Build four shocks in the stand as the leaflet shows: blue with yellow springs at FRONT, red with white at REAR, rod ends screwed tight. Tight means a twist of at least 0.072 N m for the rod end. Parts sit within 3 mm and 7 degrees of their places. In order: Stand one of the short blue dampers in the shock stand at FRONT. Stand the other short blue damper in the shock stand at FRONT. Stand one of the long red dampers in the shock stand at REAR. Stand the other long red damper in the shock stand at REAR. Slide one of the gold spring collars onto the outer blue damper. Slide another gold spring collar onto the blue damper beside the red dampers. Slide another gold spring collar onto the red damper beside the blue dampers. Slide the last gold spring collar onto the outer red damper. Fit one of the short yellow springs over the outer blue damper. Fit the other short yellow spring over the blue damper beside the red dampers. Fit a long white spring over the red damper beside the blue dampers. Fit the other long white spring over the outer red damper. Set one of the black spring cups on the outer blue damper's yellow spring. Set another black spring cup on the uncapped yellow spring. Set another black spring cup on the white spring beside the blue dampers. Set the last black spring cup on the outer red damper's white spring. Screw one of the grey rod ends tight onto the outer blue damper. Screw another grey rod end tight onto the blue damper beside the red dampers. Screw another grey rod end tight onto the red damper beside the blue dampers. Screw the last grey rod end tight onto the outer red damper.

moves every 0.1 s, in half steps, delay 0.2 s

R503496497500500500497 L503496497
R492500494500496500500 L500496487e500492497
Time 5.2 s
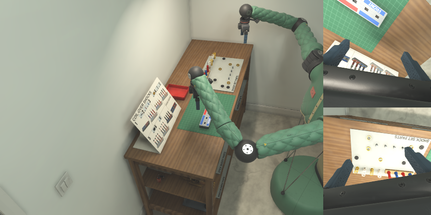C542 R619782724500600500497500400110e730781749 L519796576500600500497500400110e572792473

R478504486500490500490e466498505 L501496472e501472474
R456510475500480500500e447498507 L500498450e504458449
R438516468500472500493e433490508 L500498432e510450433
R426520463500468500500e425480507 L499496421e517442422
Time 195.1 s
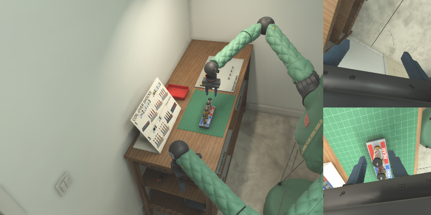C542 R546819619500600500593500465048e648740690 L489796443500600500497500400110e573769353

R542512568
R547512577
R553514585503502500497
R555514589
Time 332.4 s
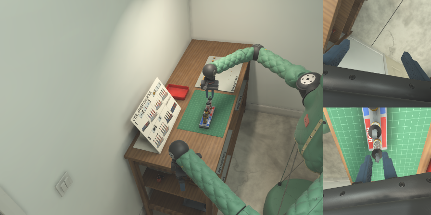C542 R542819612500600500401500512022e638791690 L488796443500600500497500400110e573769353

R503496497500390500500e491502498
R503496497500390500500
R501496498500392500500
R501496498500392500500
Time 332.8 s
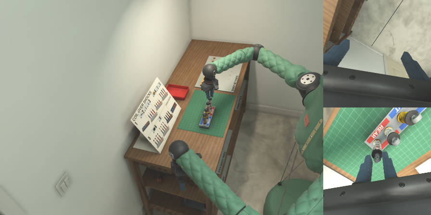C542 R542819612500600500424500435022e638791690 L488796443500600500497500400110e573769353

R501496498500392500500
R504496498500390500500e491500498
R504496498500390500500
R501496498500392503500
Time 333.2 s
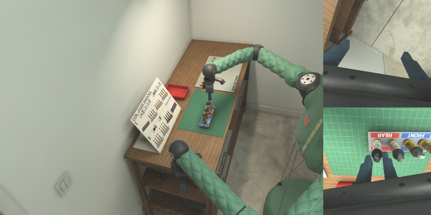C542 R542820612501600500498500400022e638791690 L488796443500600500497500400110e573769353

R501498498500394500500
R503498500500390500500
R501498498500392500500
R503496497502392501500e490504497
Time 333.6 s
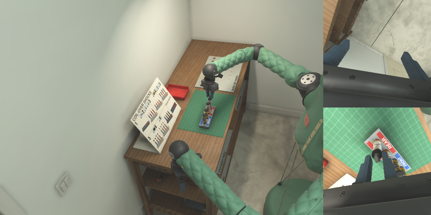C542 R542819612500600500573500431022e638790690 L489796443500600500497500400110e573769353

R503494497502392501500
R501496498500392500500
R501498498500392500500
R501496498500390500500e491502498
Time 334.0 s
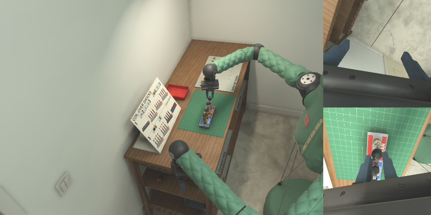C542 R542819612500600500600500508022e639790690 L488796443500600500497500400110e573769353

R503496497500390500500
R503496497500390500500
R504498498500392500500
R503496500500390500500
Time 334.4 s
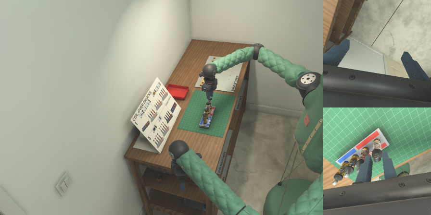C542 R542819612500600500561500579022e638790690 L488796443500600500497500400110e573769353

R501496498500390503500
R501496498499390502500e490500497
R503496497500416500500
R501496498500462500500
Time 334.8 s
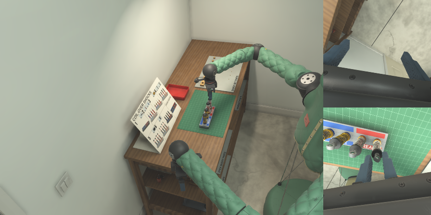C542 R542819612500600500481500598022e639790690 L488796443500600500497500400110e573769353

R501496498
hold
R503496497502502501478
hold
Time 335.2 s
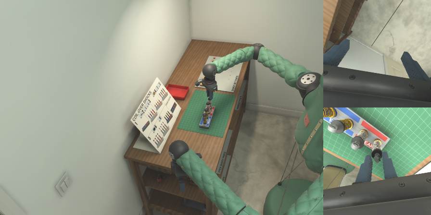C542 R542819612500600500455501589022e639789690 L488796443500600500497500400110e573769353

R501496498500500500500
hold
hold
hold
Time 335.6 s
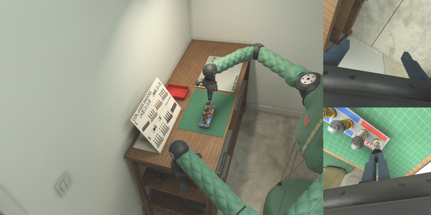C542 R542819612500600500456500590006e639789690 L488796443500600500497500400110e573769353

R504496498500544500500
R504496498500590500500
R501496498500602500500
R501496498500602500500
R503498497500606500500e490506497
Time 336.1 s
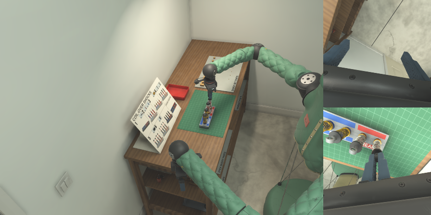C542 R542819612500600500488500599006e639790690 L488796443500600500497500400110e573769353

R503498497500604500500
R501496498501604498500
R501496498501604498500
R503496497500602500500e491504498
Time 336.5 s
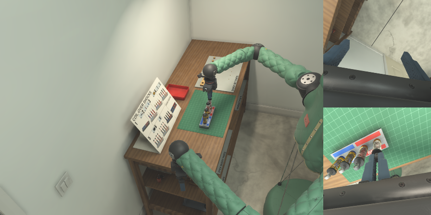C542 R542819612500600500563500578006e639790690 L489796443500600500497500400110e573769353

R503496497500604500500
R504496498500604500500
R501496498500604500500
R501496498500604500500
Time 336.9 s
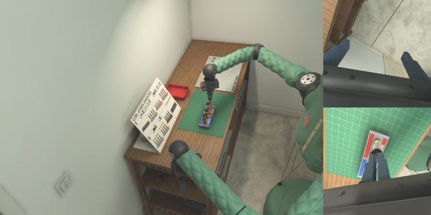C542 R542819612500600500600500509006e638790690 L488796443500600500497500400110e573769353

R503496497500606500500e490506497
R503496497500604500500
R501496498500606500500
R501496498498604499500
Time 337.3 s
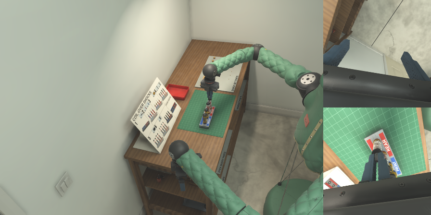C542 R542819612500600500582500443006e638790690 L488796443500600500497500400110e573769353

R503496497498604499500e491504498
R503496497500604500500
R503496497500606500500
R503496497500604500500
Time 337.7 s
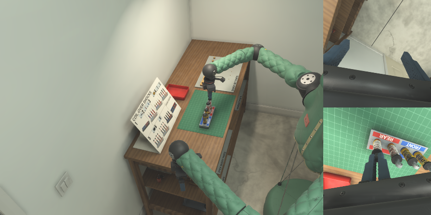C542 R542819612500600500506500400006e638790690 L488796443500600500497500400110e573769353

R503496497500604500500
R501496498500604500500
R503496500500606500500e491502498
R504496498499604502500
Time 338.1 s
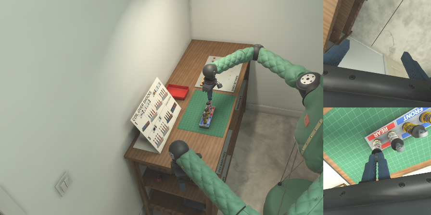C542 R542819612500600500433500426006e638791690 L488796443500600500497500400110e573769353

R503496497500606500500
R501496498500604500500
R501496498500598500500
R503496497500560500500
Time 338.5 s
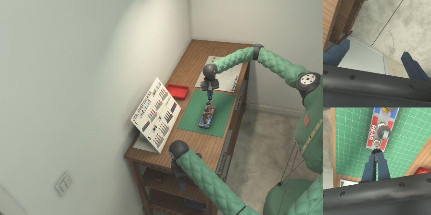C542 R542819612500600500400500497006e638791690 L489796443500600500497500400110e573769353

R503496497500522500500
hold
hold
R501496498500502500524
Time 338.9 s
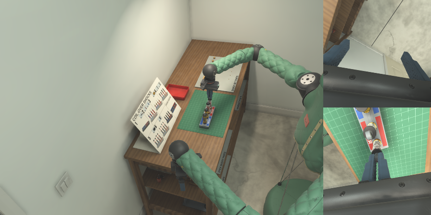C542 R542819612500600500409500542006e638791690 L488796443500600500497500400110e573769353

hold
hold
hold
R504498498
hold
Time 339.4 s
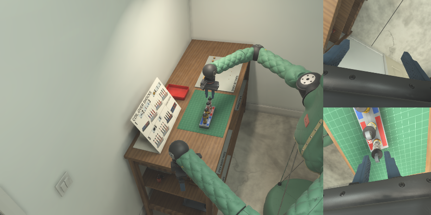C542 R542819612500600500410500543030e638791690 L488796443500600500497500400110e573769353

hold
hold
R501478498
R501458498
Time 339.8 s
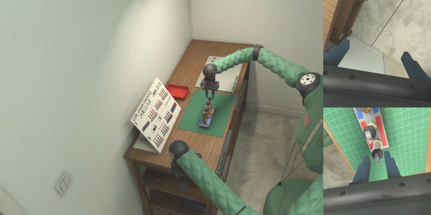C542 R543820612500600500410500543030e638791690 L488796443500600500497500400110e573769353

R501438496
R499424489500500500507e462488489
R494422474e451484484
R487428460500500500516e437478478
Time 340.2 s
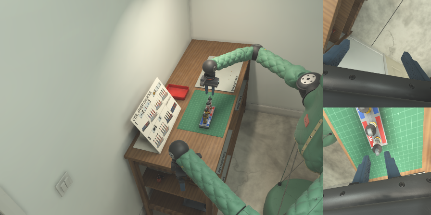C542 R542810612500600500410500543030e636790689 L488796443500600500497500400110e573769353

R480440441e427470472
R476456430500500500510e424462469
R474460423e425442468 Le494504508
R476464424500500500509e431438467
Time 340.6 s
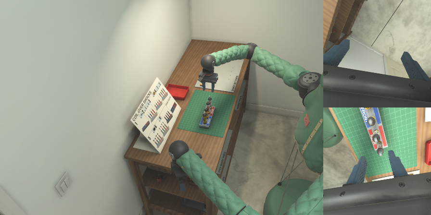C542 R538796601500600500410500543055e625784686 L488796443500600500497500400110e573769353

R476462427e436436464 Le492494509
R478466431500500500505e440436462 Le489510509
R483474446e454448468
R485478459e464460474
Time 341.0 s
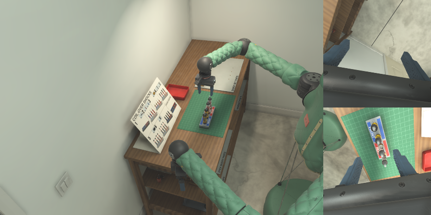C542 R532789585500600500410500543070e612769679 L488796443500600500497500400110e573767353

R494488479499500502500e479484485
Re491500495
hold
R503496500
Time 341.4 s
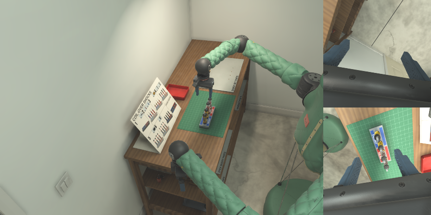C542 R530786578500600500410500543070e606760675 L488796443500600500497500400110e573769353

hold
hold
hold
hold
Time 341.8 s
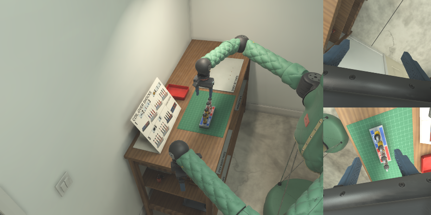C542 R530786578500600500410500543070e606760675 L488796443500600500497500400110e573769353

hold
hold
hold
hold
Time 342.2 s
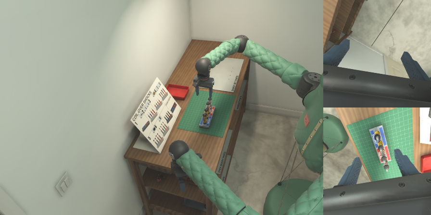C542 R530786578500600500410500543070e606760675 L488796443500600500497500400110e573769353

hold
hold
hold
hold
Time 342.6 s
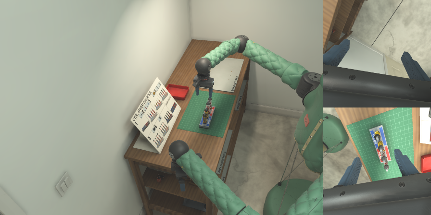C542 R530786578500600500410500543070e606760675 L488796443500600500497500400110e573769353

done
